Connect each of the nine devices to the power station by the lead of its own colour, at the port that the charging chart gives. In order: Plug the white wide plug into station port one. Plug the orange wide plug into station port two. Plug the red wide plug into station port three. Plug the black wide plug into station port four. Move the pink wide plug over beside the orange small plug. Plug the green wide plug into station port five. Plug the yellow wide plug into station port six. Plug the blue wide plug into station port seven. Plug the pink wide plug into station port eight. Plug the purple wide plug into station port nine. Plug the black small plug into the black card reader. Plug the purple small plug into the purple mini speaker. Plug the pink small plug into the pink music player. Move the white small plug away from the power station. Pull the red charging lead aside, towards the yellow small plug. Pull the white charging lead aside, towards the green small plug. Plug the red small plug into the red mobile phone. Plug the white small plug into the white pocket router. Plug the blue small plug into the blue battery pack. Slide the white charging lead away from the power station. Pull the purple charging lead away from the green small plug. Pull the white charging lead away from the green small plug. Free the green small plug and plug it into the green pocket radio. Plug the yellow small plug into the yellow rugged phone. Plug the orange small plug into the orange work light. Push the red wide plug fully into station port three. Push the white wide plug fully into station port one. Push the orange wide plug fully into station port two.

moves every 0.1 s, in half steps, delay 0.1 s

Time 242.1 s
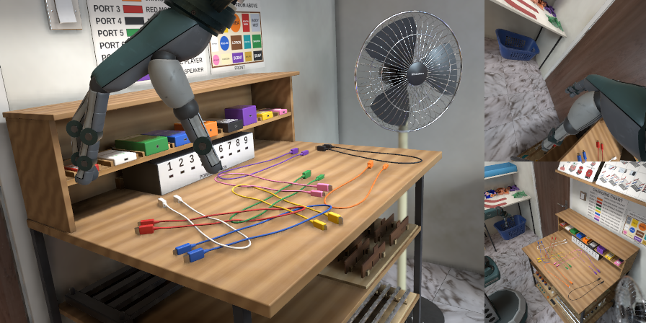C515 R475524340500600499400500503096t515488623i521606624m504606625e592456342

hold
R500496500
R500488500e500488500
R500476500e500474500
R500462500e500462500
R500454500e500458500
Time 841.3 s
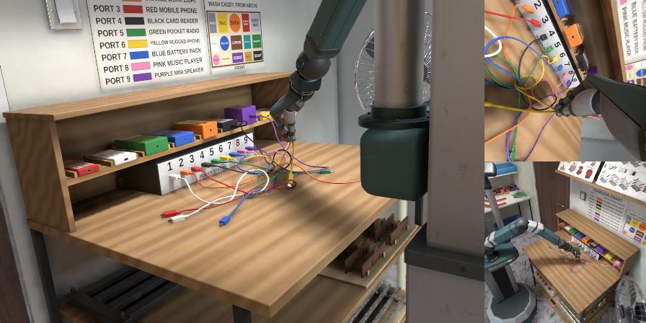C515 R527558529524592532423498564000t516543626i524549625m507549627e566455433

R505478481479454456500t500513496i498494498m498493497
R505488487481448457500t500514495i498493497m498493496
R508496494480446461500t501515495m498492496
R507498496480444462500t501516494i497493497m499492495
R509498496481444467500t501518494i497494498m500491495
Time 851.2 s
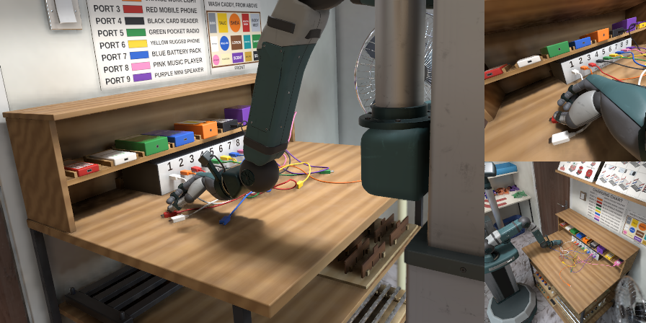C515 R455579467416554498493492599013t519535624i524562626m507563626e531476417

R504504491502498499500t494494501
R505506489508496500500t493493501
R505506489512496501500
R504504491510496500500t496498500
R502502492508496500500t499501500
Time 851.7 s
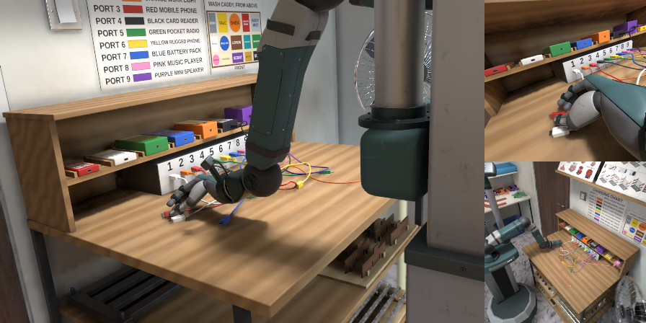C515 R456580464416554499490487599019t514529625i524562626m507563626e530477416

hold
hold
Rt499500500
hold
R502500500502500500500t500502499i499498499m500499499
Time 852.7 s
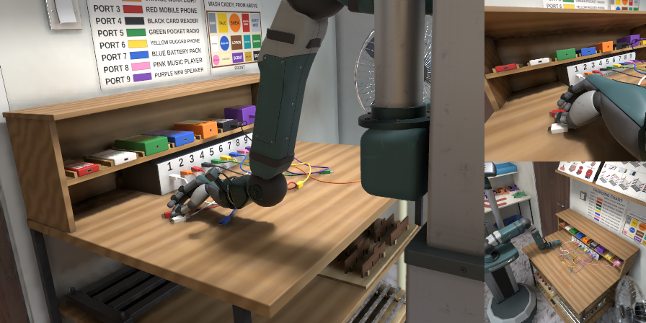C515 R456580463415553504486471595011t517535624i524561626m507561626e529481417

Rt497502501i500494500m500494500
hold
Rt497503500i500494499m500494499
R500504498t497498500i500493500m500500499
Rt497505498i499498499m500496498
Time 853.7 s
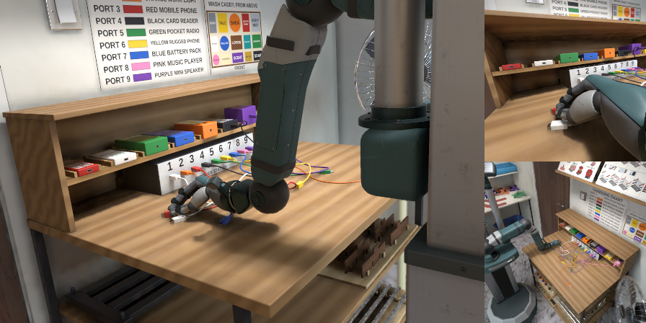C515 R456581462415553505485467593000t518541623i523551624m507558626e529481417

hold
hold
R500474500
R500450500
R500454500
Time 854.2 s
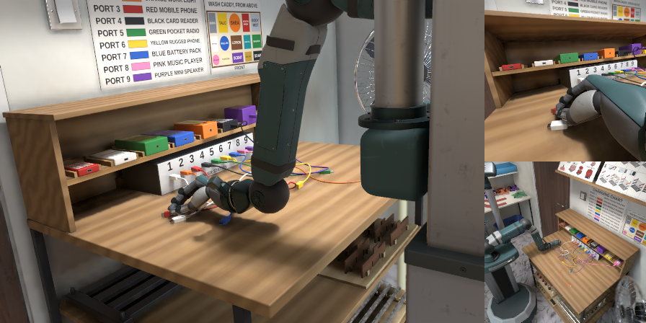C515 R456577463415553505485467593000t519541623i523550624m506557626e530477416

Rt497509497i499499500m499491496
hold
hold
Rm500492496
hold
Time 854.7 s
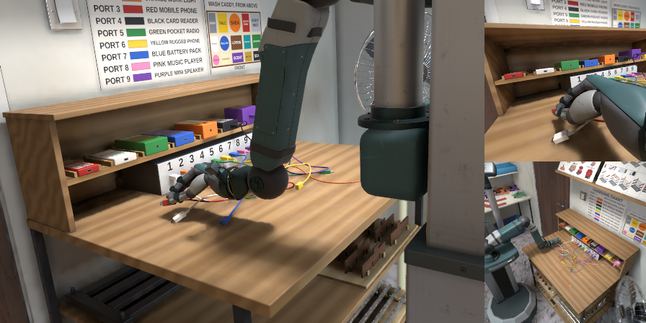C515 R456574462416553505485467593000t519541624i523551624m506556625e530475416

hold
hold
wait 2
Rt496510496
hold
R500496500
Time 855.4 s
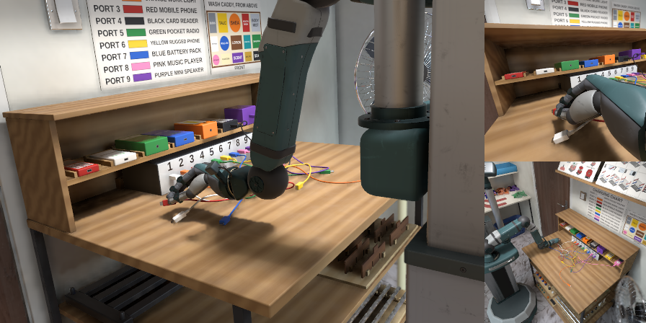C515 R456574462415553505485467593000t519540624i523551624m506556625e530475416

R500484500
R500472500
R500464500
R500466500
R500478498
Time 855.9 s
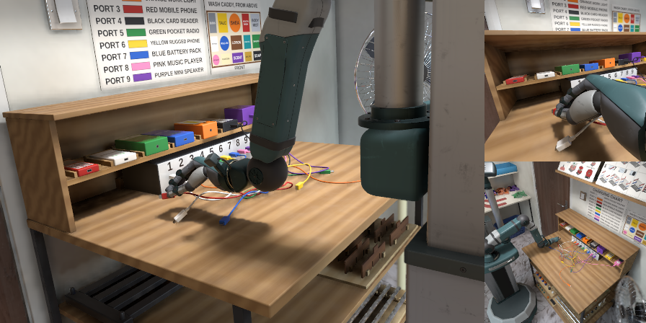C515 R456568463415553505485467593000t519540624i523550624m506556625e532469414

hold
R500500500t495510496
hold
hold
hold
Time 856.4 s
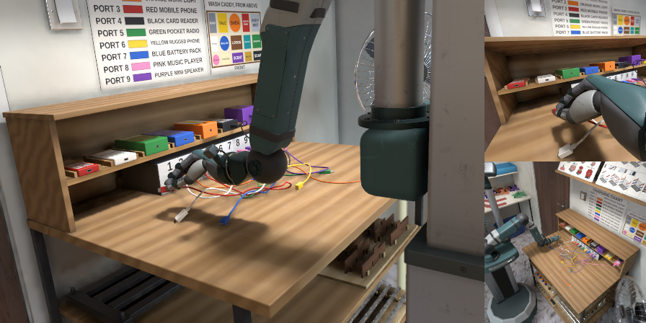C515 R456566462416553505485467593000t518540624i523550624m506556625e532468414

B499500500
B492500500
B478500500
B462500500
B450500500
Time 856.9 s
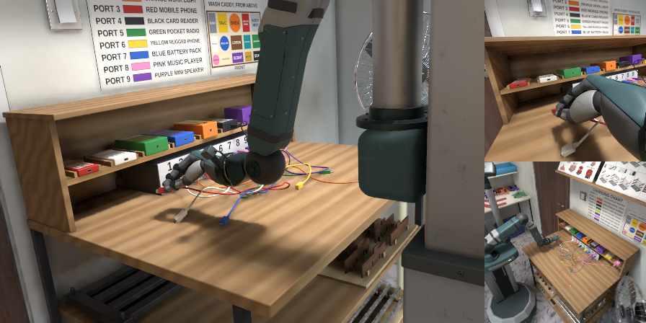C515 R453566458415553505485467593000t518540624i523550624m506556625e527468408

B445500500
B446500499
B453500499
B465500500
B481500500
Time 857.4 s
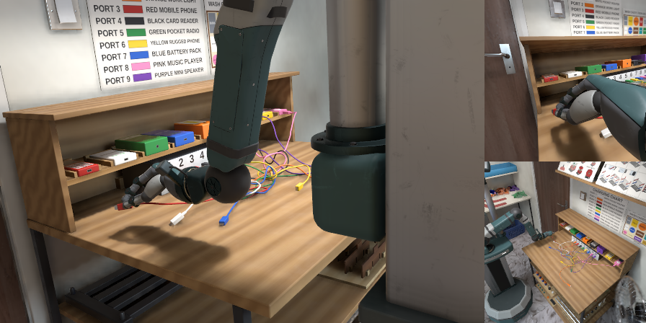C515 R436566437416553506485467593000t518540624i523550624m506557625e512468388

hold
hold
hold
hold
hold
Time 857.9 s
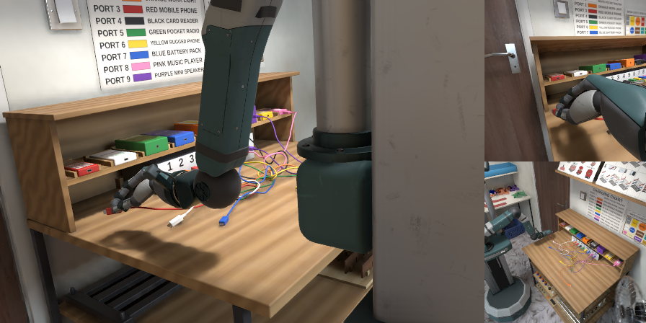C515 R435566435416553506485467593000t518540624i523550624m506557625e511468387

Rt495510496i500500499
hold
hold
hold
R499496504489504504500
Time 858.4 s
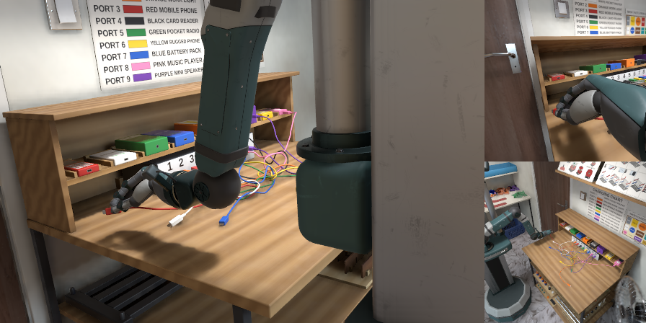C515 R435566435416553506485467593000t518540624i523551623m506557625e511468387

R498492510477508509500
R498486518462512514500
R497482522451516517500
R496480524446520520500t495511496i500500501
R496480524446522520500t495512495i500499500m499490495
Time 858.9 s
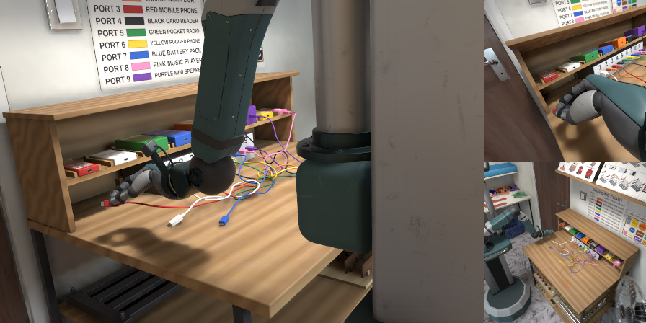C515 R434562439409542499499500600000t518540624i523551623m506557625e513464387

R498480524446524518500t496514494i500498500m499489495
R499480522446526518500t496515494
R497480522446528518500
R497480522446530518500
R497480522449530517500i499496498
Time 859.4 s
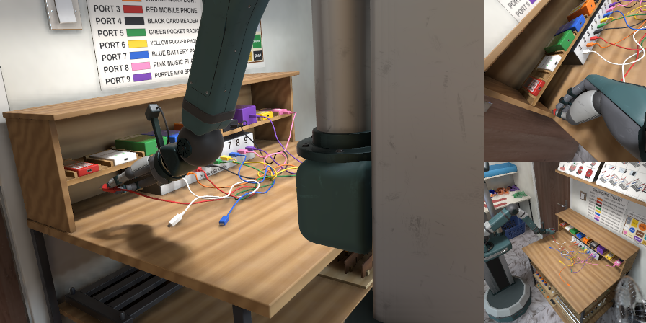C515 R432557445404526504517548586000t517541624i523551624m505557625e515458385

R495480521449532517500
R495480521451534515500
R494482519454532514500
R486488523465526510500
R478498524476518507500
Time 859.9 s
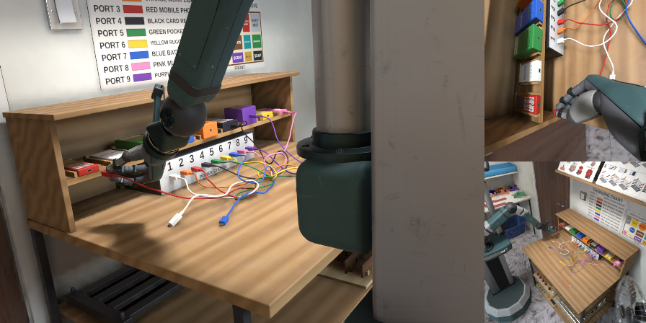C515 R431552450404518521527579555000t517541624i523550624m505557625e517455384

R479508522487510503500t496512495i499497499
R481508518t499508497i500499500m501493497
R489506510t499506498i500501500m501495498
hold
Rt498508497i500500499m500493497
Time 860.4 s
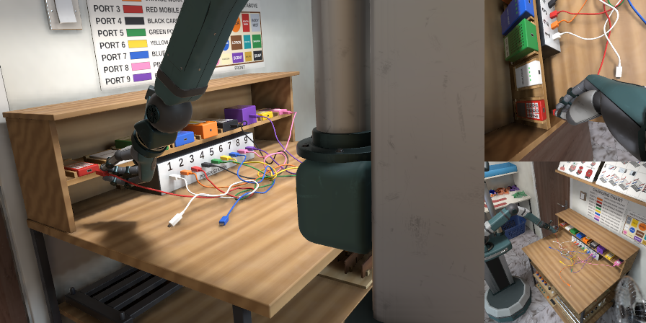C515 R426554455405518525529584546000t518540624i523551624m507557626e515459385

Rt498510496i499498499m499492497
Rt498506498i500500501m499494498
Rt498507498i500500501
Rt498509497i500499500m500493497
Rt498511496i499497498m500492496
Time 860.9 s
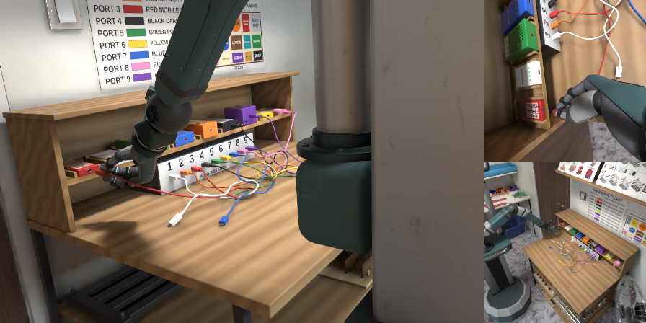C515 R426554455405518525529584546000t519540624i523551624m506557626e515459385

Ri499497499
hold
hold
hold
hold
R492498508500500498500
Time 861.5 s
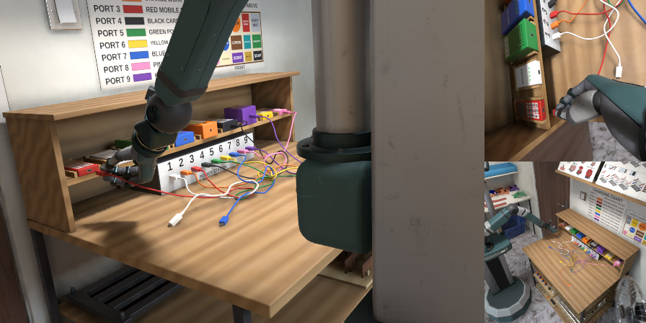C515 R426554455405518525529584546000t519541624i523550624m506557626e515459385

R486496517501498496500
R480496522501498496500
R481496520501498496500
R489498512
hold
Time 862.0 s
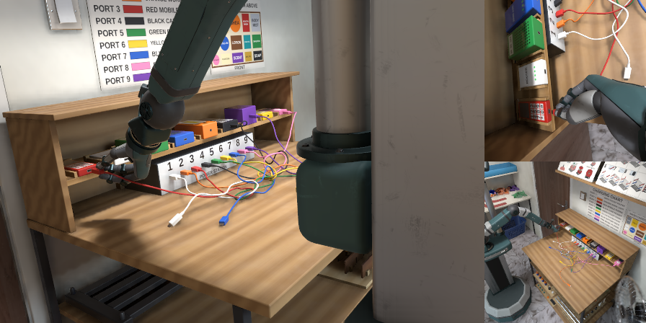C515 R422553459405521524530583547000t519541624i523550624m506557626e514462387

hold
hold
R498500501
R495502503
R495504503
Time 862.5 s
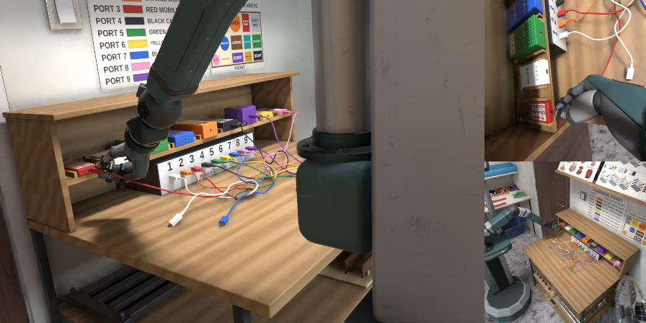C515 R422553459405521524530583547000t519541624i523550624m506557626e514463387

R496504501
R495502503
R493500504
hold
R498498501t498512496i500498499m499492497
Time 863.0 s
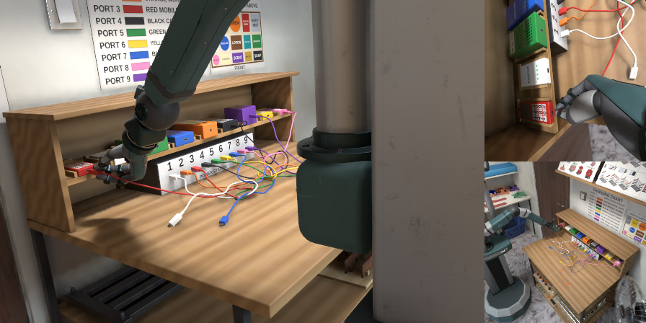C515 R420554460405521524530583547000t519541624i523550624m506557626e513465387

Rt498514495i500497498m499491496
Rt499515494i499496498m499490496
Rt499519491i498494497m500487494
R495498503t501528486i497490495m499483491
R492498506t501529485i497489495m499482491
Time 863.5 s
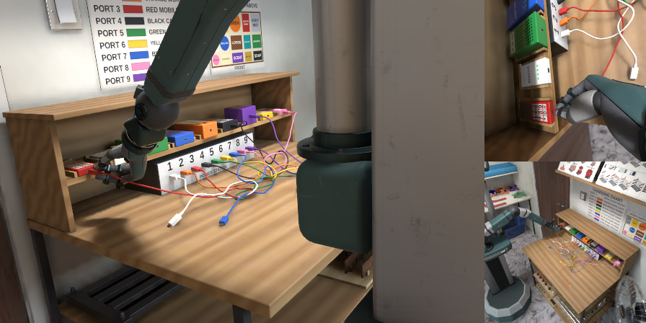C515 R420554460405521524530583547000t519542624i523550624m506557626e513465387

R490496508i498489495m498482490
R488496509
R485496511
R483498510
hold
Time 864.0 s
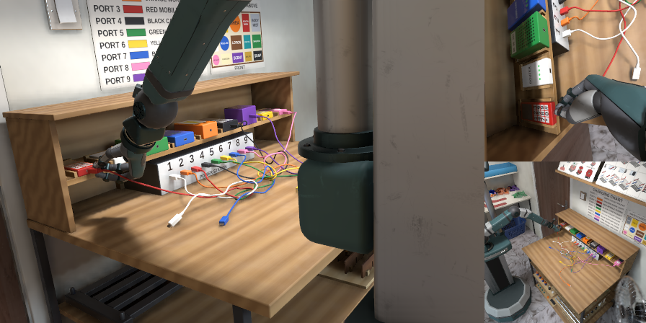C515 R419554461405522524531583547000t520542624i524549624m509556625e513466388

R486496507
hold
hold
R488496507507494496500
R488494507512488493500
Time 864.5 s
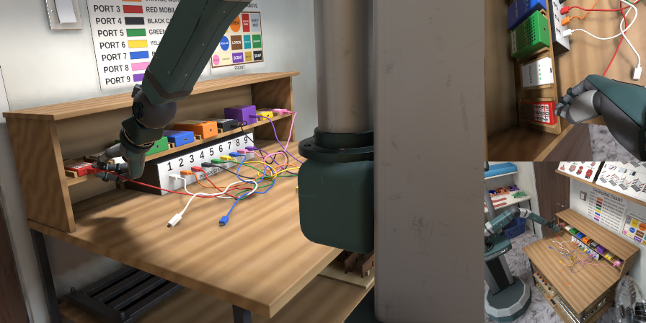C515 R419554461405522524531583547000t520541624i524550624m509556625e513466388

R488496507504496499500
R488500507492510508500
R488502506487516513500
R488500506487514511500
R488498507497504503500
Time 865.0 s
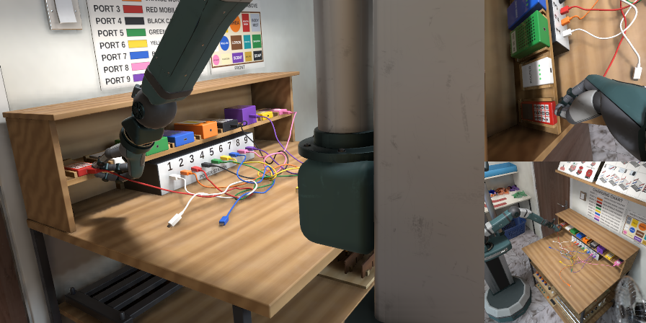C515 R419554461406520526530585544000t520542624i523548623m509556625e512466388

R488496509507492496500
R488496509509492496500
hold
hold
R488494507507492496500
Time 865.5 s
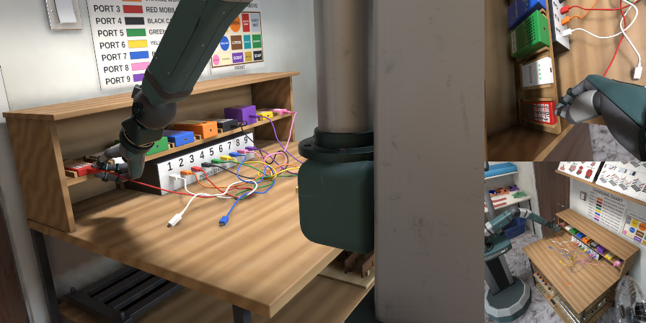C515 R419554461405521524530583547000t520542624i524549623m509556625e512466388

R488494507510488492500
R488496507502498499500
R488500507492508508500
R488502507487514513500
R488500507489514512500
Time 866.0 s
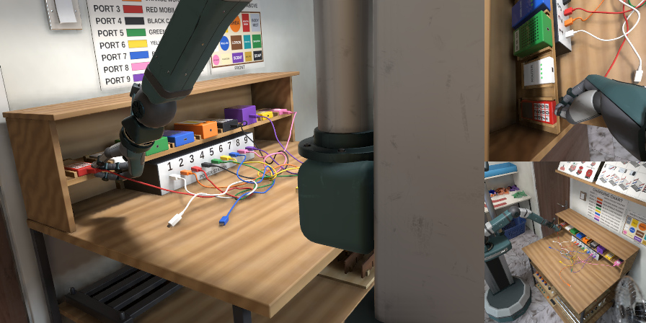C515 R419554461405522524531583547000t520542624i523548623m509556625e512466388

R488498507497504503500
R488496509507492496500
hold
R488496509504496499500
hold
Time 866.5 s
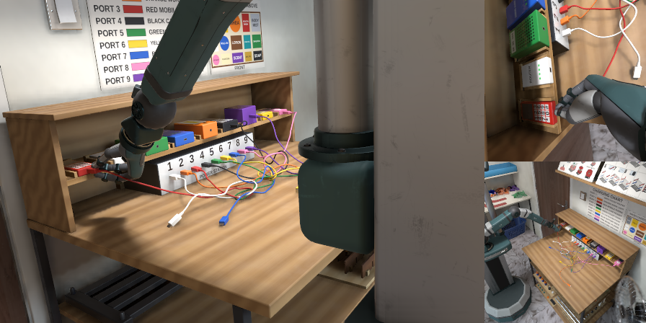C515 R419554461405521524531583546000t520541624i524549624m509556625e512466388

hold
R495498505t499528486i497491496m497484493
R500498500t499525488i497492496m497486493
Rt497523490i498495498m496487494
R498498501t497521491
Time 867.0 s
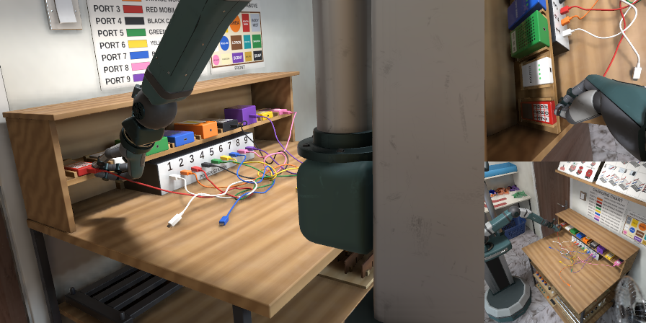C515 R419554461405521524530583547000t521541624i523548624m510556626e513465388

Rt497519492i498495498m497488495
Rt498518492
Rt498519491i498494497
R500498498t498520491i499494497m499487494
R503498497
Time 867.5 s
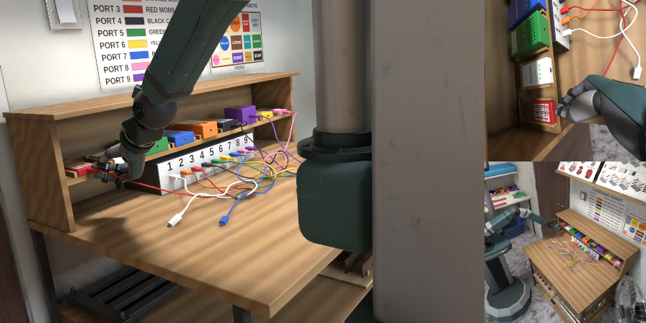C515 R419554461405521524530583547000t520542624i522549624m507556626e513465387

Rt498517492i499495497m499488494
Rt498514494i499496498m499490495
hold
Ri499496499
R500500500
R497500503
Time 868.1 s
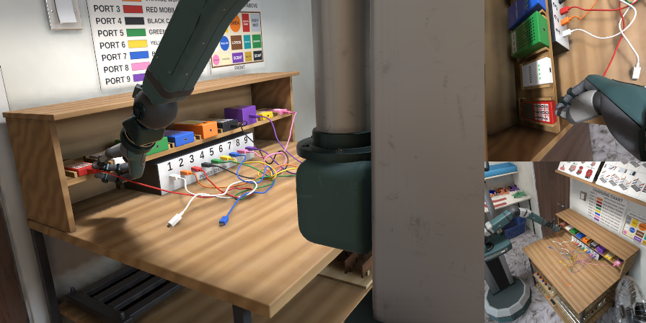C515 R419554460405521524530583547000t520542624i523550624m507556626e513465387

R492500506t498511496i499497499m499492497
R495500503t499504499i500499499m500497499
R500498500t500499500i500501500m500501500
Rt500497500i500504500m500503500
R500498500t500495500i501506501m500505500
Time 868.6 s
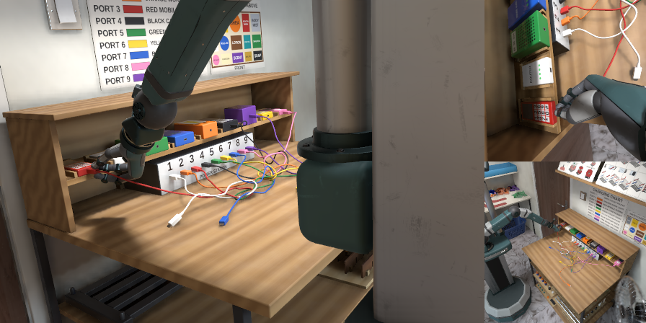C515 R419554461405521524530583547000t520540624i523550624m506558626e513465388

Rt498489500i501514501m500509499
Rt497491500i500511501m500508499
Rt497494500m500503499
Rt497497500
Ri500501500m500498500
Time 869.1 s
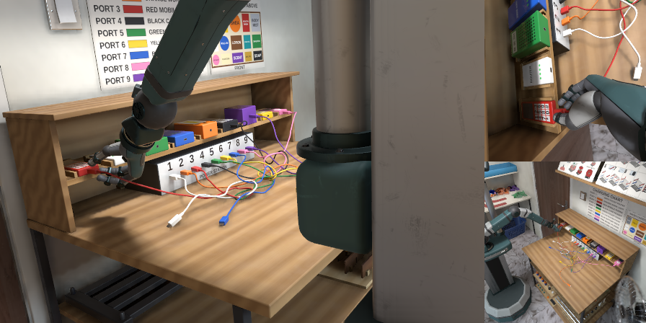C515 R419554461405521524530583547020t517530624i523564625m506566625e513465388

hold
R509498498
R518496494
R529492490500502500500
R538488488
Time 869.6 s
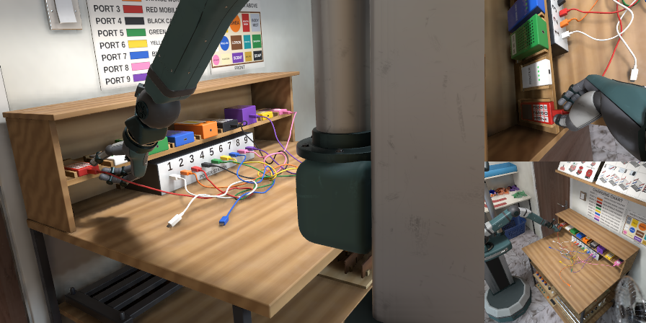C515 R421553460405521524530583547020t515529624i524564625m506565625e513464387

R545478490500504500500
R547470492500504500500
R538470495500504500500
R528478496
R515488497
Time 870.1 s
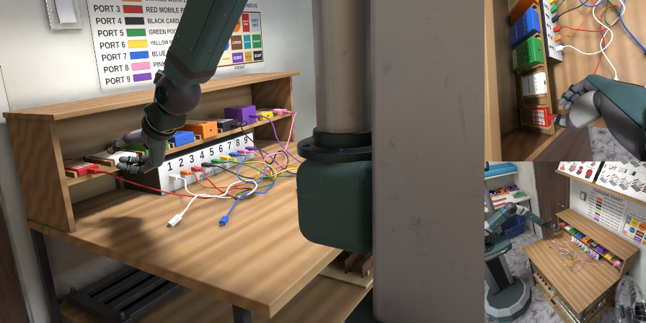C515 R433547458406521527532583546020t515529624i524564625m506565625e520452385

hold
hold
hold
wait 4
R526500475t500502500m500499500
R553502449t500507498i500497499m500497499
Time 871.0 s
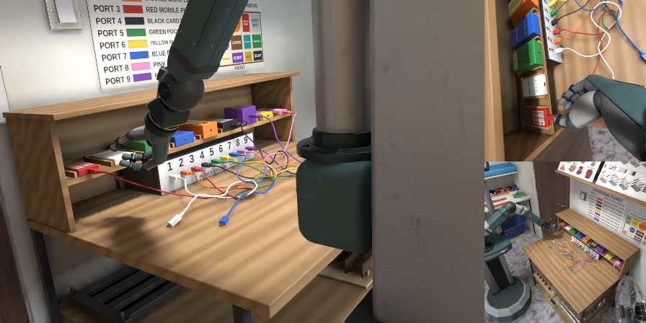C515 R435546456406521527532583546020t515529624i524564625m506564625e521450384

R564502435t500502500i500499500m500499500
R559502440t500507498i500496499m500496499
R536504461t501510497i499495499m500495498
R514502485t500499500i500501500m500499500
Rt499493502i500503501m500503501
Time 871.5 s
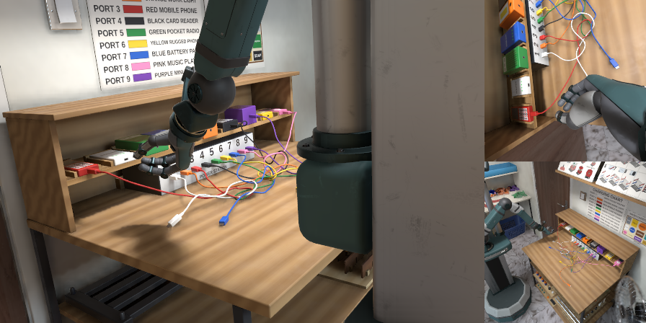C515 R447547445406521527532583546005t516539621i523560624m506559623e525442380

Rt499491503
hold
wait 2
R499500498
hold
R500498500500500500500
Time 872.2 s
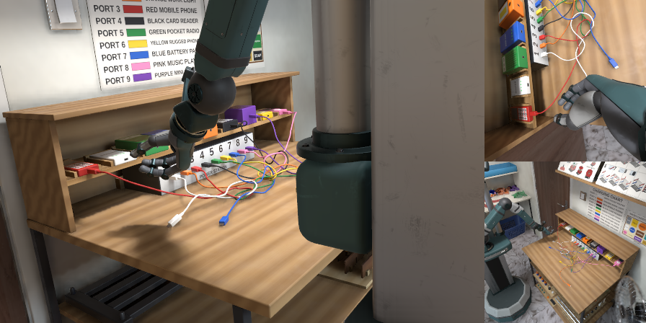C515 R447547445406521527532583546018t515530624i523563625m506563625e525442380

R500498500
hold
B503500500
B513500500
B527500500
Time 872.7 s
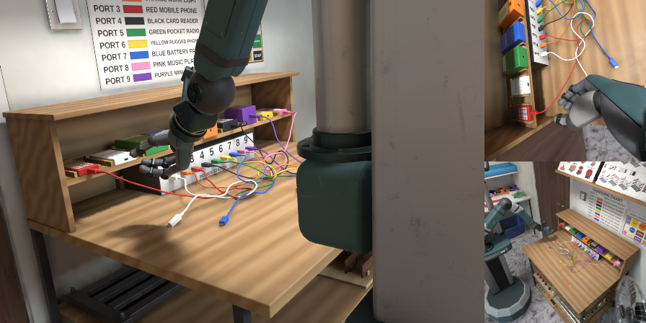C515 R447547445406521527532583546018t515530624i523563625m506563625e525442380

B540500500
B551500500
R500500500 B559500500
B564500500
B564500500
